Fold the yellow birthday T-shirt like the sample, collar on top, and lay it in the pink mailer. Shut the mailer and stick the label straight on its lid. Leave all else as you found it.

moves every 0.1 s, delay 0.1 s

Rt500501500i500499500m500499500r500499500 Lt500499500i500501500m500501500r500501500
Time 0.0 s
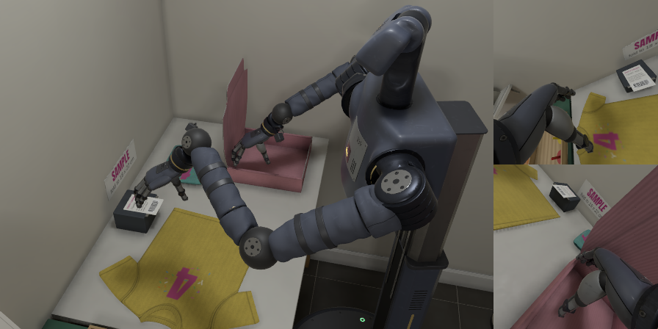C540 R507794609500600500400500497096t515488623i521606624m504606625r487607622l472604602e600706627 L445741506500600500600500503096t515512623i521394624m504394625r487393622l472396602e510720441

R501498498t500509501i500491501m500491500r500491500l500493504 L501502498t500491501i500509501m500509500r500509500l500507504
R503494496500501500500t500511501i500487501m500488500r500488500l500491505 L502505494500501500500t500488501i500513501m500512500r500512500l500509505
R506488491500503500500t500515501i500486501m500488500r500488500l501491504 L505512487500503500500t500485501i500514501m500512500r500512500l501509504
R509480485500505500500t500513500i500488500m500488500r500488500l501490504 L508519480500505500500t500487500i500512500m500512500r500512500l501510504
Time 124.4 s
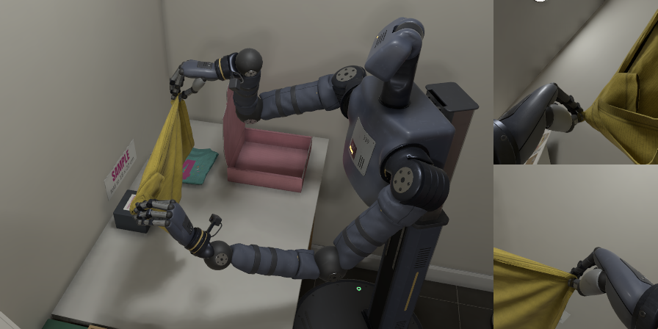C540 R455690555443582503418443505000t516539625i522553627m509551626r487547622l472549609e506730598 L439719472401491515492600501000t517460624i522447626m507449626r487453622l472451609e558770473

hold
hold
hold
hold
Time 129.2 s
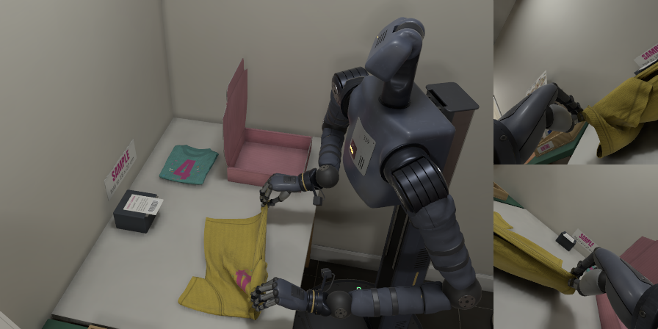C540 R521796555450587505414450508000t516539625i522553627m509551626r487547622l472549609e584768630 L512796462419558508557582495000t517460624i522447626m507449626r487453622l472451609e642770452

R527524496 L530519496499498487500
R525522496500499498500 L528516497499499488500
R522519496e508500500 L524513497499499490500
R516513498500499499500 L517509498499499493500
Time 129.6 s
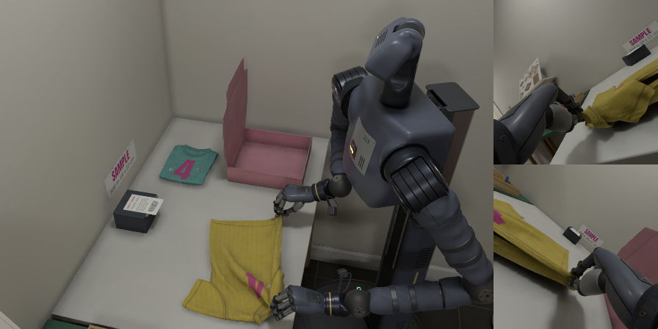C540 R533805553452588504412452506000t516539625i522553627m509551626r487547622l472549609e590768629 L525803460430571506571570495000t517459624i522447626m507449626r487453622l472451609e652764451

R509508499 L510506499499499496500
R504504500
L501501500500500499500
hold
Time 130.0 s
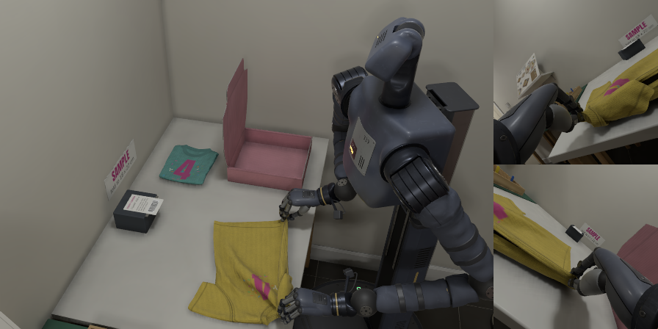C540 R535807553453588504412453506000t516539625i522553627m509551626r487547622l472549609e591768629 L528805460433574504574567495000t517459624i522447626m507449626r487453622l472451609e653762451

hold
hold
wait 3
Rt504540478i496475488m496488493r500501500l500502500 Lt504465481i497524489m498511494r500499500l500499501
Rt502521490i498490495m496499497r499508500l499507501 Lt501483491i498509495m498500497r499492500l498492502
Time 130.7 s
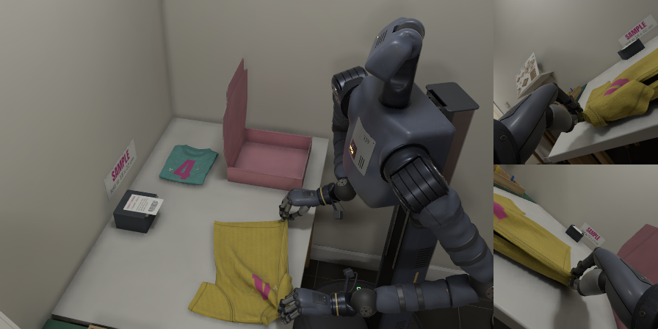C540 R535807552453588504412453506000t516539625i522553627m506551626r487547622l472549609e591768629 L528805460433574505574567495000t516459624i522446627m505449626r487453622l472451609e653762451

Rt500495499i499509499m498513499r499519500l499518501 Lt499507500i499491499m499488499r499482500l499483501
Rt499483500i499515499m501520501r499521500l500519500 Lt499518501i500484500m500482501r499479500l500481500
Rt499480500i499517498m501519500r501514500 Lt500521502i500483499m500484501r501486500l501487499
Ri499511499m501509500r501507500l501507499 Lt500514501i500489499m500490500r501492500l501493499
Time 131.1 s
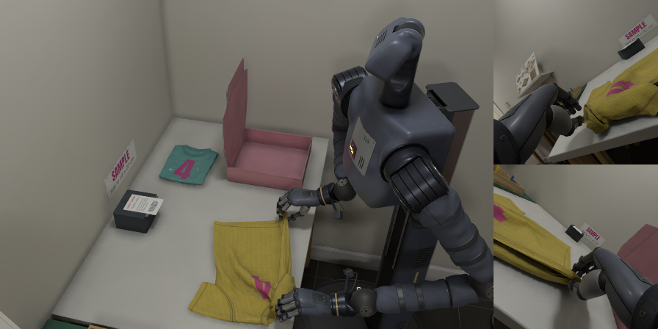C540 R535807553453588504412453506026t515527624i521567625m504568625r487568622l472568610e591768629 L528805460433574505574567495025t515473624i521432626m504434625r487432622l471431610e653762451

Rt500495500i500503500l501504499 Lt500505500i500497499m500496500l501496499
Rt500500501m500499500 Lt499500500i500501500
Lt500499500l501498500
Rl500501500
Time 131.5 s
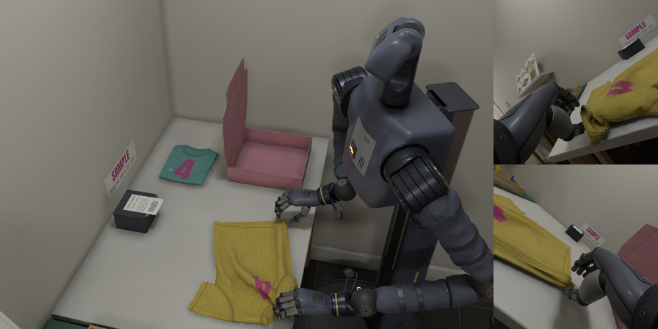C540 R535807553453588504412453506033t515522625i521571625m504570625r487571622l473572609e591768629 L528805460433574505574567495032t515477624i521430625m504430625r487429622l472427609e653762451

Rt500501500
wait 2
R502497500 L504497499
R503493500499499499500 L508493499500500499500
R505488500499498498500 L513486499
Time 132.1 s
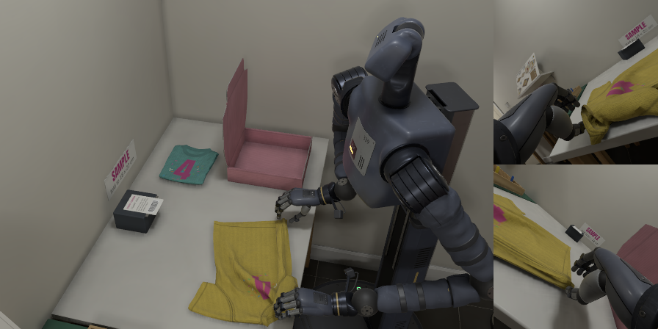C540 R536806552453588503412453506032t515523625i521570625m504570625r487571622l472573609e591768630 L530804460433575505574567495032t515477624i521430625m504430625r487429622l473427609e655761450

R504485501500498497500 L515478498500499497500
R495484503500496496500 L507471499500497493500
R485486505500495495500 L497467501499496489500
R477490506500495494500 L490475503499495487500
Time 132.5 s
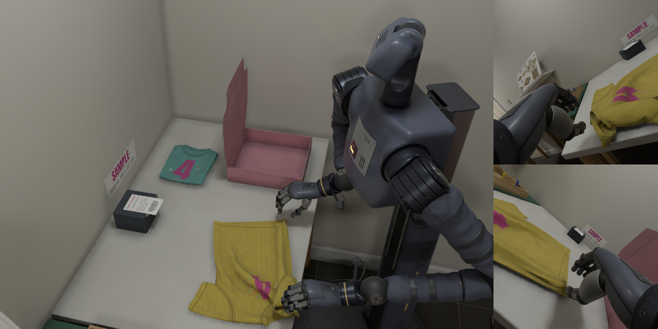C540 R534800554459591501409459501032t515523625i521570625m504570625r487571622l472573609e589765634 L533792460441581502581559498032t515477624i521430625m504430625r487429622l473427609e659757449

R473494506500495494500 L486486504500494486500
R471496506500496493500e472491511 L481495505501494486500
R470497506500496493500e471491509 L476499506501494486500
R468498505500496493500e472492507 L471501507501495486500e446534503
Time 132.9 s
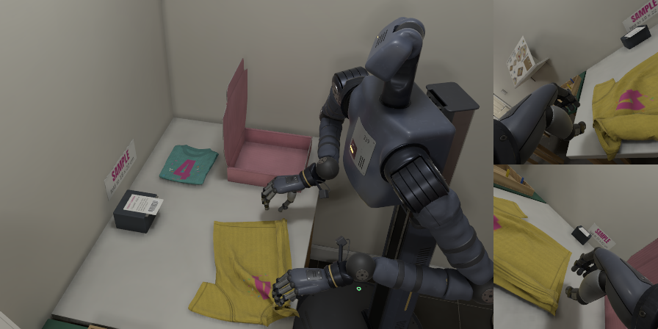C540 R522798556468595498405468494032t515523625i521570625m504570625r487571622l472573609e577762638 L526789462459591498591541506032t515477624i521430625m504430625r487429622l473427609e645768450

R467499504500497492500e472493504 L470501507501495486500e440531504
R466499503501498492500 L471502507501495486500
R466501500501498491500 L472505507501495486500
R467506494500501489500 L475513506502495486500
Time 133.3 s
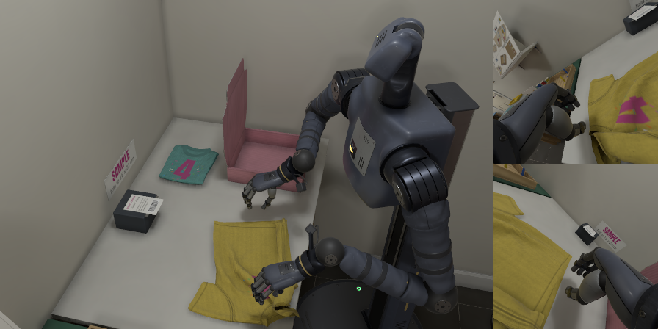C540 R508798557480598498402480490032t515523625i521570625m504570625r487571622l472573609e565760638 L513790465479598497597521514032t515477624i521430625m504430625r487429622l473427609e619780454

R468510487500504488500 L477522506502495487500
R472512483501505489500 L481528505502496489500e468502497
R477512483501504491500 L485528503502497491500e477499490
R485510487500502494500 L491521501501498494500
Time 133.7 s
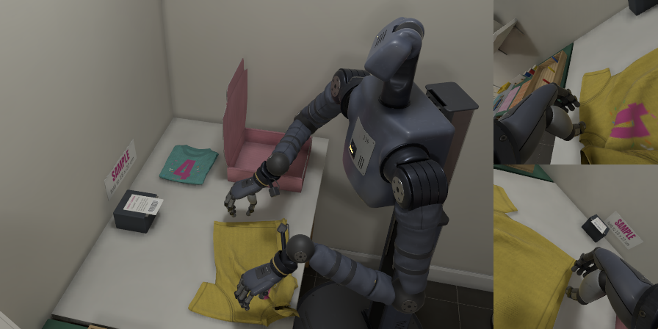C540 R496803551497600499400497496032t515523625i521570625m504570625r487571622l472573609e555766626 L505801467496600499598504520032t515477624i521430625m504430625r487429622l473427609e605781454

R492506492500501496500 L495512502501499496500
R497502498 L498505501
R499500500
hold
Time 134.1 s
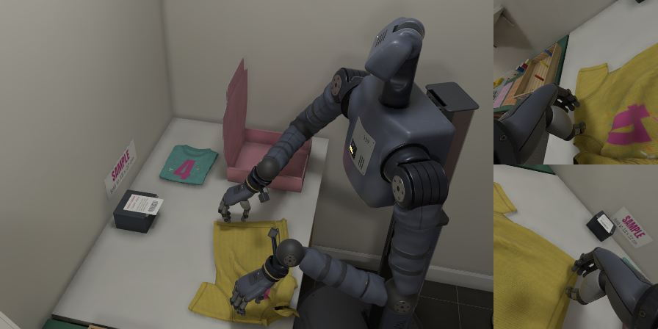C540 R494805549501600499400501497032t515523625i521570625m504570625r487571622l472573609e552767623 L504805467500600500598500521032t515477624i521430625m504430625r487429622l473427609e602782455

hold
hold
R501503500 L500503501
R501508499 L500507501
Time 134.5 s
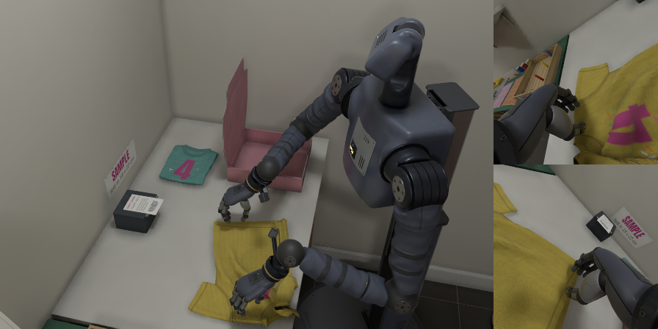C540 R494805549500600499400500497032t515523625i521570625m504570625r487571622l472573609e553767623 L504805467500600500598500521032t515477624i521430625m504430625r487429622l473427609e602782455

R500515498 L501514500
R500519498e502502499 L500519500
R500515499 L500516500
R500509500 L500509500
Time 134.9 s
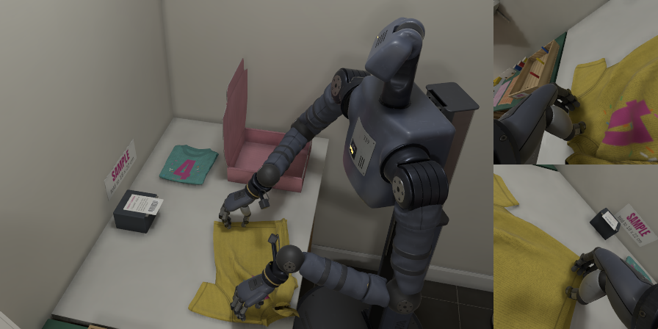C540 R494812548500600500400500497032t515523625i521570625m504570625r487571622l472573609e554768622 L504812467500600500598500521032t515477624i521430625m504430625r487429622l473427609e604782455

L500504500
R500501500
hold
L500500500
R500500500
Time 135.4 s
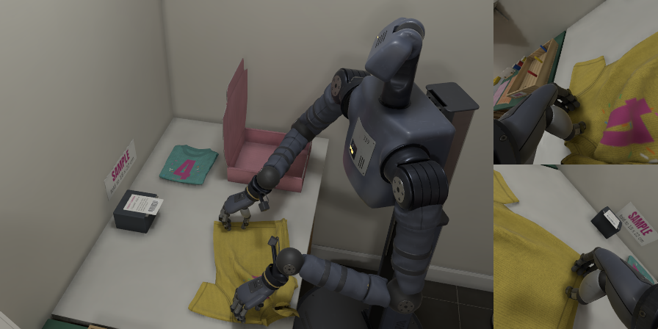C540 R494813548500600499400500497032t515523625i521570625m504570625r487571622l472573609e554768622 L504813467500600500598500521032t515477624i521430625m504430625r487429622l473427609e605782456

R500502500 L500501500
R500504500 L500502500
R501504500
R501504500 L500501500
R501505500 L500502500
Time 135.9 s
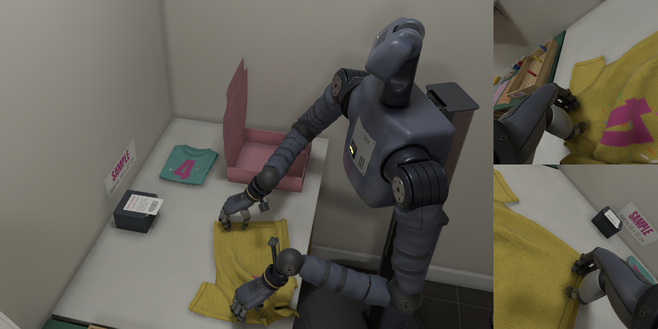C540 R494814548500600499400500497032t515523625i521570625m504570625r487571622l472573609e554768622 L504813467500600500598500521032t515477624i521430625m504430625r487429622l473427609e605782456

Rm500501501 L500504500
Rt501500500 L500504500
L500504500
hold
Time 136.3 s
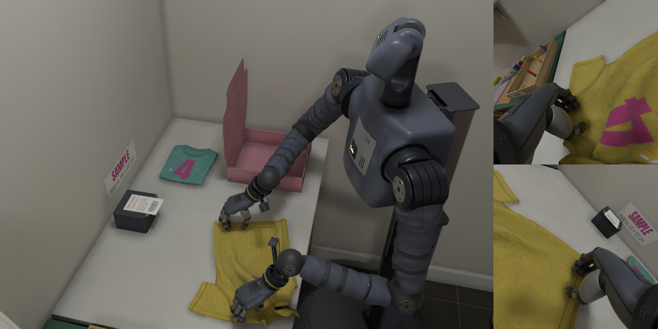C540 R494814548500600499400500497032t515523624i521570625m504570625r487571622l472573609e555768622 L504814467499600500598501521032t515477624i521430625m504430625r487429622l473427609e605782456

hold
Rt501505500i500495500m500495500r500494500l500495500 Lt500495500i500504500m500505500r500506500l500505500
R500504500
Rt500505500i500495500m500495500r500494500l500495500 Li500504500m500505500r500506500l500505500
Rt500505500i500495500m500495500r500494500l500495500 Lt500496500i500504500m500505500r500506500l500505500
Rt500505500i500495500m500495500r500494500l500495500 Lt500496500i500504500r500506500l500505500
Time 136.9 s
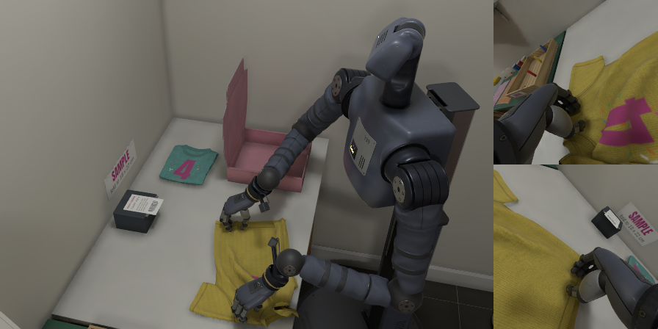C540 R494814548500600499400500497022t515528625i521565625m504564625r487563622l472567609e554768622 L504814467499600500598501521022t515473624i521435625m504436625r487436622l472433609e605782456

Rt500505500i500495500m500495500r500494500l500495500 Lt500496500i500504500m500505500r500506500l500505500
Rt500505500i500495500m500495500r500494500l500495500 Lt500496500i500504500m500504500r500506500l500505500
Rt500506500i500495500m500495500r500494500l500495500 Lt500495500i500504500m500504500r500506500l500505500
Rt500506500i500495500m500495500r500494500l500495500 Lt500495500i500504500m500504500r500506499l500505500
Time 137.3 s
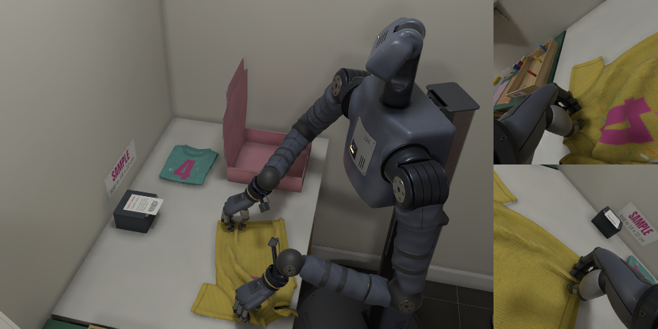C540 R494814548500600499400500497010t515533625i521559626m504557625r487555622l472560609e554768622 L504814467499600500598501521013t515468624i521440625m504441625r487444622l472440609e605782456

Rt500506500i500494500m500495500r500494499l500495500 Lt500495500i500504500m500504500r500506499l500505500
Rt500507500i500494500m500495500r500494499l500495500 Lt501495500i500504500m500504500r500506500l500506500
Rt500507499i500494499m500495500r500495500l501495500 Lt501495500i500504500m500504500r500505500l500506500
Rt500504499i500493499m500495500l501495500 Lt501494500i500504500m500504500l501506500
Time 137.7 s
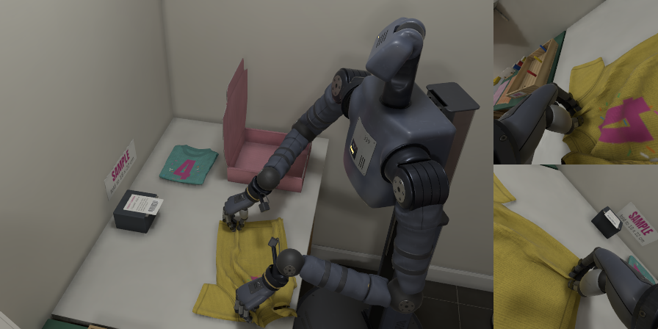C540 R494813548500600499400500497001t515537626i521554626m504553626r487548622l472554609e554768622 L504814467499600500598501521004t515464625i521445625m504446625r487451622l472447609e605782456

R500504501i500493498m500494499l500495500 Lt500494499i500505500m500504500
Rt502520493i499490496m500495497 Lt500498499i500505500m500505500
Rt504536484i498483492m501492495l500498500 L500504500i500506499m500506500
Rt506547474i497477488m501489493 Lt501495499i500504499m500502500l500501500
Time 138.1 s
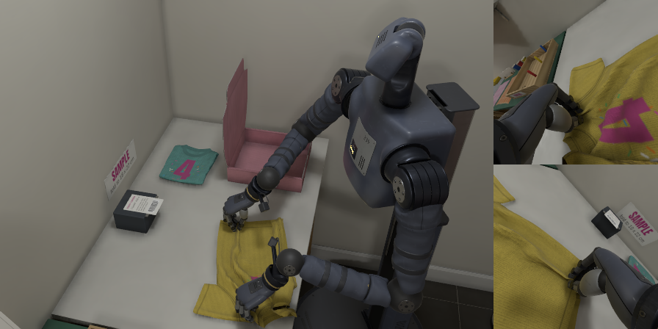C540 R494814548500600499400500497000t515537625i521552626m504551626r487547622l472549609e554768622 L504814467499600500598501521001t514465625i521448626m504450626r487453621l473451609e605782456

L501504500t502479493i499509496m501504497
Lt504464484i498516492m501507495
Ri498475487 Lt507455475i498523488m501511493
L500503500
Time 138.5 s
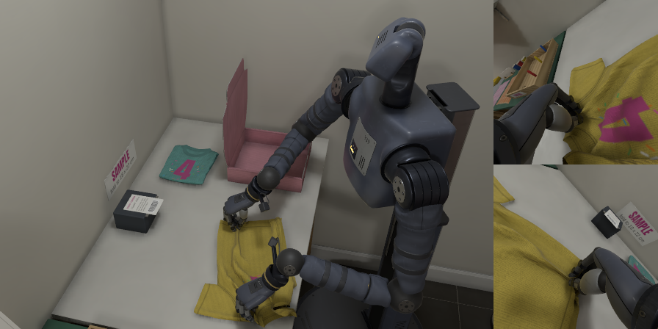C540 R494814548500600499400500497000t515541625i521553626m502549625r487547622l472549609e554768622 L504814468499600500598501521000t515462625i522448626m504448626r487453621l473451609e605782456

Ri497474487
L500504499m502513493
Lt507457475i498525487
hold
hold
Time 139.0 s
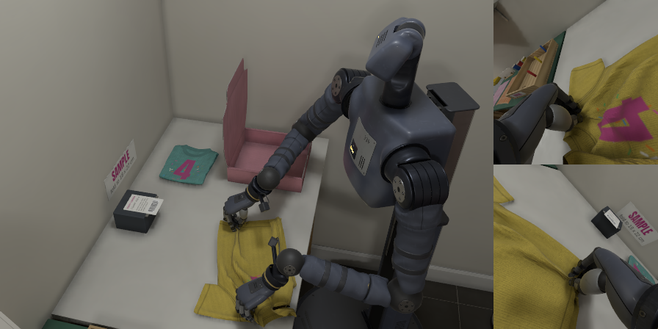C540 R494814548500600499400500497000t515541625i522553626m502549625r487547622l472549609e554768622 L504814468499600500598501521000t514461625i521447626m503448626r487453621l473451609e605782456

hold
R501501500 L500501499
R501497501 L501497498500501499500
R500489502501500500500 L501489497500502499500i497526487
R500481503501499500500 L500481496500503500500
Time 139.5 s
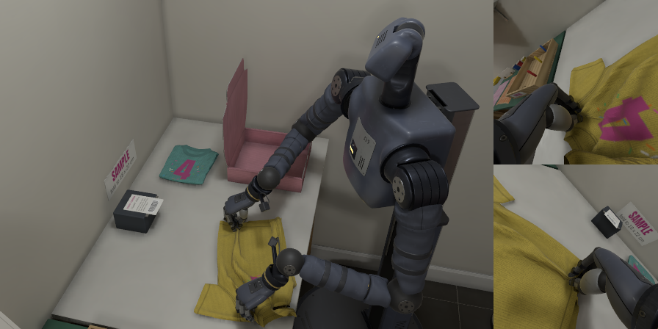C540 R494813548500600500400500497000t514542624i522553626m502550625r487547622l472549609e554768623 L504813467500600500598500520000t515460625i521447626m503448626r487453621l473451609e605782455

R501475503501499501500 L500474496499503501500t506459476m502513493
R499472504500499502500 L499471496499503502500m502513493
R497471504500499503500 L497471496500502502500
R497471503500499503500 L495471495500502503500t506460476
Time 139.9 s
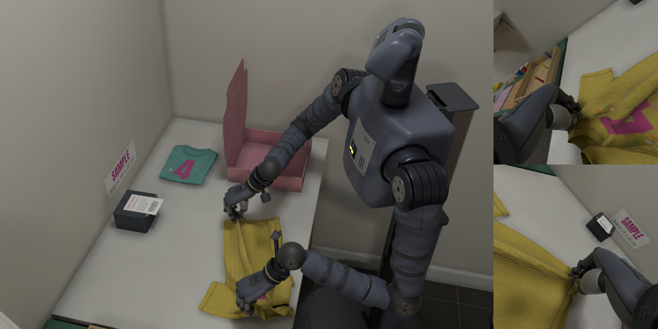C540 R494801550498600500400498496000t514542624i522553626m502550625r487547622l472549609e552766625 L504801465498600499599502516000t515457624i522446627m502451625r487453621l473451609e601781451

R496471503500499503500e490492505 L494471496500503503500
R495472503500499502500 L493472496500503503500i496528487
R494475503500499502500 L493475497499502502500
R494479503500499502500 L493480498499501502500
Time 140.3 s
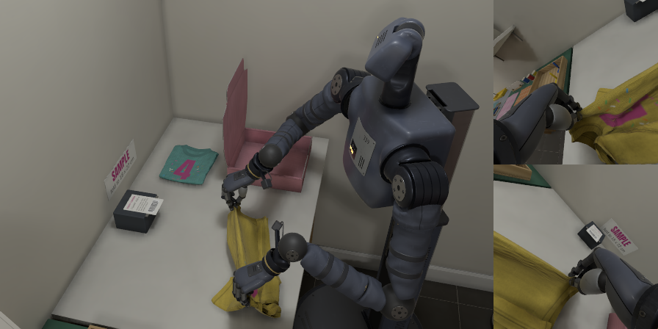C540 R492789551494600500400494494000t514542624i522553626m502550625r487547622l472549609e548763626 L501789464494600499599506512000t515457624i522446627m502451625r487453621l473451609e596780448

R496485502 L494485498
R498491501500499501500 L497491499500501501500t506459476m503512494
R499496501 L499496500
hold
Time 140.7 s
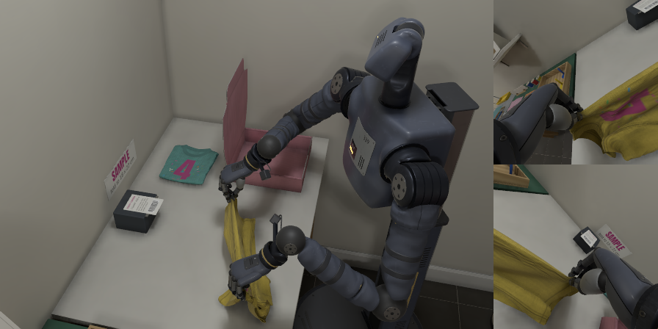C540 R490783552492600500401492493000t515542624i522553626m502550625r487547622l472549609e546761626 L499783463492600499599508511000t516457624i523447627m504450626r487453621l473451609e592779448

R500500500
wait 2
L500500499
hold
R500499500 L500498500
R499494500 L500494500
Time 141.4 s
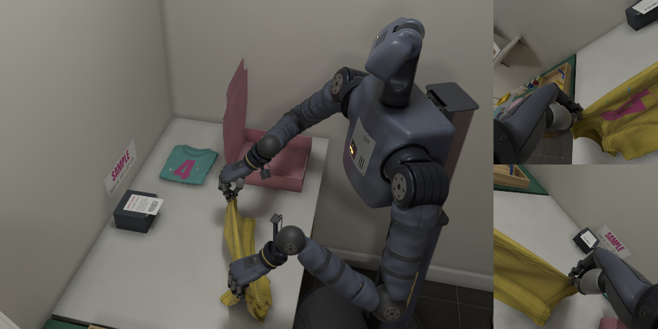C540 R490783552492600500401492493000t515542624i522553626m502550625r487547622l472549609e546761626 L499783463492600499599508511000t516457624i523446627m506450626r487453621l473451609e592779447

R499487500500501501500 L499487500500501501500
R498478501500501503500 L499478499500501502500
R497469501500501503500 L498469499500501503500
R496463501500501503500 L495462500500502504500
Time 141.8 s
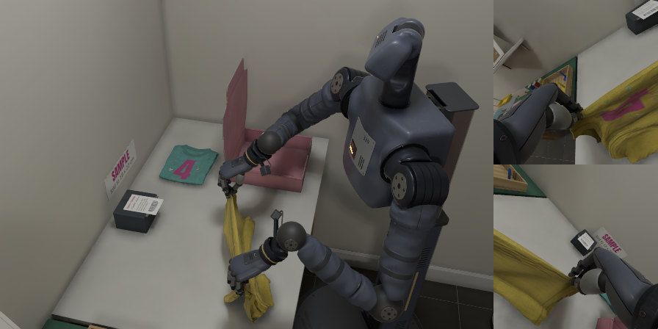C540 R489776552489599500401489494000t515542624i522553626m502550625r487547622l472549609e542760625 L498776463490599499599510510000t516457624i523446627m506450626r487453621l473451609e587778446

R494459501500501504500e479490493 L492459500500502504500
R493459501500501504500e477488492 L490459500500502504500
R492460501500501504500e477488490 L488460499499502504500
R491460501499501505500e478488489 L486460499499502504500
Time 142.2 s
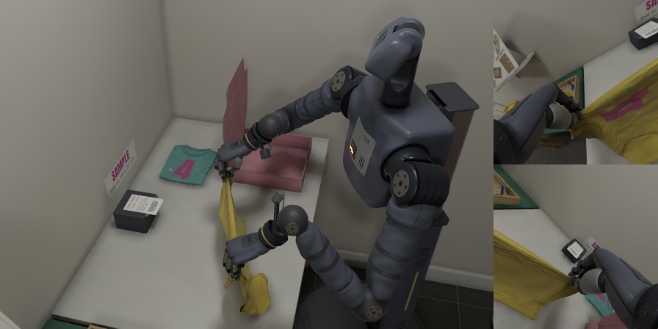C540 R486758552484599500401484496000t515542624i522553626m502550625r487547622l472549609e533756621 L494758463483599499598517507000t516457624i523446627m506450626r487453621l473451609e574773445

R490461501499501505500e478486490 L484461499500502505500
R489462502500501505500 L482462499500503505500
R487463502500502505500 L480463499500503505500
R486464502500503505500e479480491 L478464500500504505500
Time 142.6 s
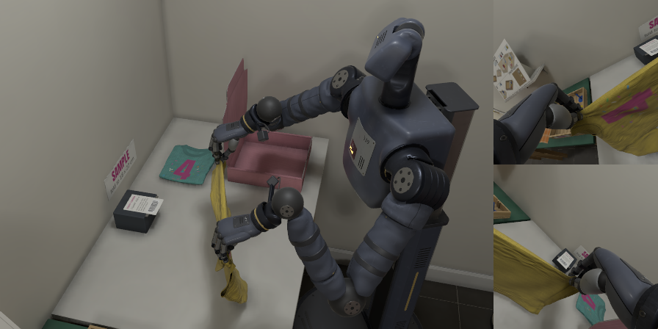C540 R481741553476597499403476498000t515542624i522553626m502550625r487547622l472549609e523749616 L487741463476597499597524503000t516457624i523446627m506450626r487453621l473451609e559765444

R486467502500503504500e479470500 L475466501500504505500
R484469502500504504500e480465506 L472469502500505504500
R483471503500504504500e483468504 L470471503500505504500e476476497
R483473503500504504500e487476500 L468473504500505504500e480474490
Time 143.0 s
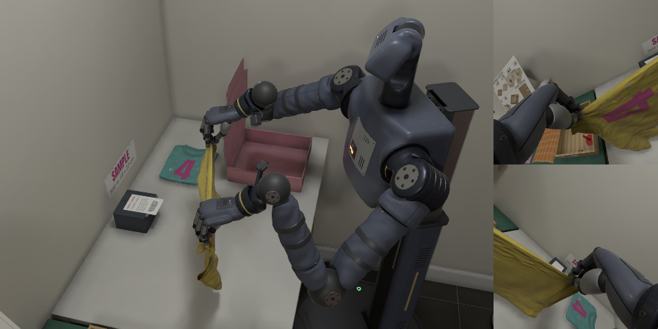C540 R474727554470595501405470503000t515542624i522553626m502550625r487547622l472549609e515736617 L475727463471596501595529496000t516457624i523447627m506450626r487453621l473451609e547755444

R482477502500503504500e490483497 L466477503500505504500e483476492
R482481502500503504500 L464482503501505505500e484480500
R482487503500505504500 L461488505501505505500
R481493504501506505500 L459494507500506505500e489485501
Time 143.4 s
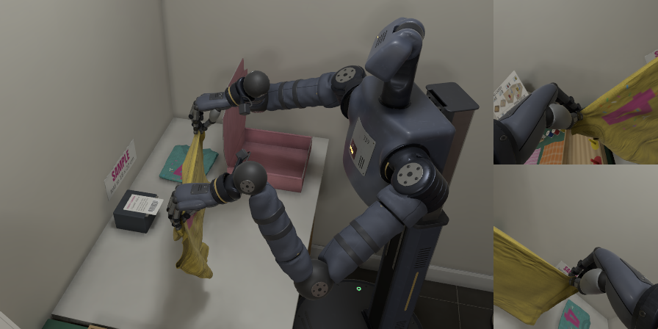C540 R466717555465593503407465508000t515542624i522553626m502550625r487547622l472549609e511730615 L459717465465594504593535489000t516457624i523447627m506450626r487453621l473451609e539745443

R482498504501507504500 L459499507501506505500e491484496
R483500504501507504500 L459501506501506505500e491485500
R484500503501507504500 L459501508501506504500e490482500
R485500503501507504500 L459501510501506504500e489479501
